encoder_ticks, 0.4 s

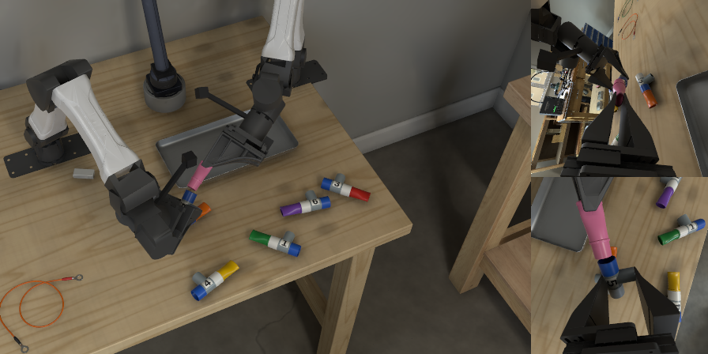R joints 13 29 88 68 56 70, 387 -94 889, -18 53 -83, 87 49 12, 45. L joints 37 -2 144 -29 70 102, 328 -30 934, 47 -80 -37, -48 12 -87, 11. Camera 1245 -395 2139, -54 30 -78, 44 90 4
2193,2376,3046,2817,2690,2846,45,2473,2026,3688,1720,2842,3207,11

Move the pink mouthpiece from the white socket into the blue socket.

2191,2376,3046,2815,2694,2846,40,2477,2060,3686,1678,2845,3208,7
